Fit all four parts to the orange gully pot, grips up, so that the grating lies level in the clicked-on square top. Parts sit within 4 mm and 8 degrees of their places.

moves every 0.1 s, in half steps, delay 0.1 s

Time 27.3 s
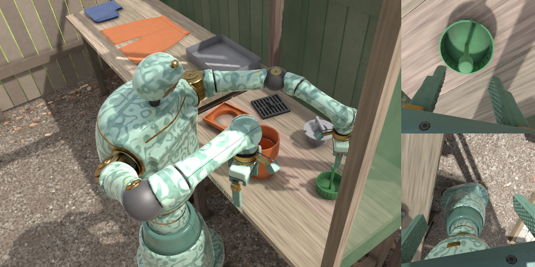C543 R516709415500600501455500411110e455665376 L607774494500600500521500598056e554704541

hold
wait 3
L500496500
hold
L498498499
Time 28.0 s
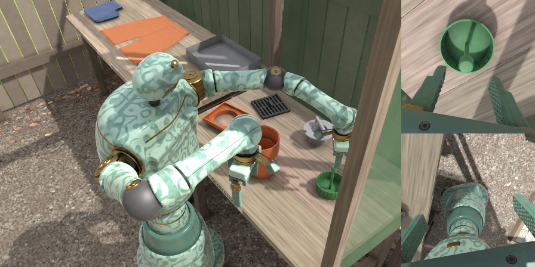C543 R516709415500600501454500411110e455665376 L607774494500600500521500598056e554704541

hold
L497502501
L496516500
L493532496e501512494
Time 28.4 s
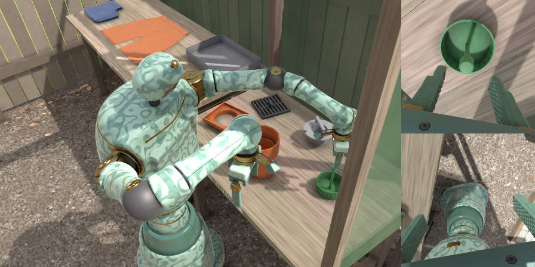C543 R516709415500600501454500411110e455665376 L606775494500600500521500598056e554704541

L493542496502500501500e499516488
L496546498e498520487
L499542502
L499534502500500500460
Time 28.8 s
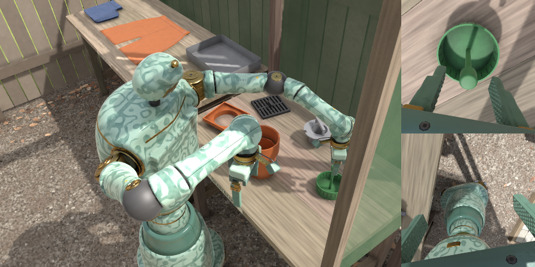C543 R516709415500600501454501411110e455665376 L606784493500600500521500598056e553708539

L500518500498500499460
L498506499500500500460
L499500502501500498479
hold
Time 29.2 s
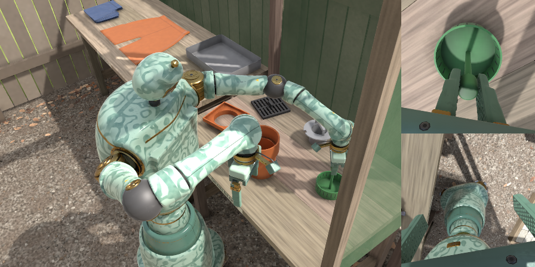C543 R516709415500600501454500411110e455665376 L606788493500600501521500598021e553710538

hold
L500500500
L500500500500500500500
hold
hold
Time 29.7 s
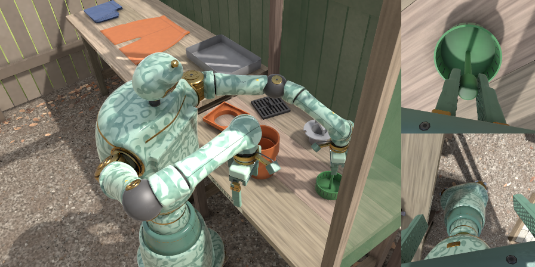C543 R516709415500600501454501411110e455665376 L606788493500600500521500598021e553710538

L498472499500502500500
L498440499500504500500
L497412501500508500500
L496398503500512500500
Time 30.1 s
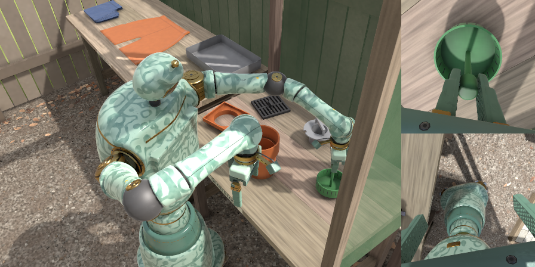C543 R516709415500600501454500411110e455665376 L606782493500600500522500597021e554707540

L491394504500514500500
L485396508500514500500e495444527
L472398515500514500500e491442538
L458404523499516502500e488446548
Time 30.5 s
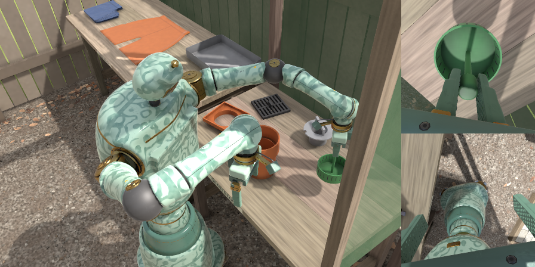C543 R516709415500600501454500411110e455665376 L604760494501600500532499595021e553696545

L443416531499516502500e482452565
Re499496502 L430430538500516500500e478458572
L419446543500516500500
L412462547501516503500
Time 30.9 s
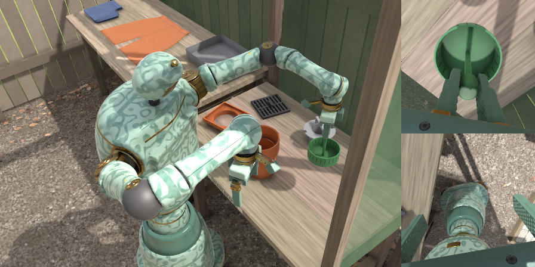C543 R516709415500600501454501411110e455664376 L593742500501600500543500590021e549685558

L409472549501514503500
L408480551501514503500
L406484550501514503500
L406486550501512503500
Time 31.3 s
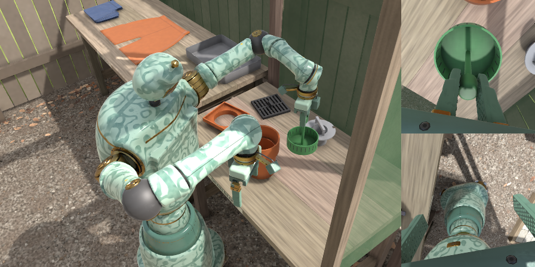C543 R516709415500600501454501411110e455664376 L573735510501600500553500585021e542683576

L406488550501512503500
L406488550501512503500
L406488550501512503500
L411492548501512503500
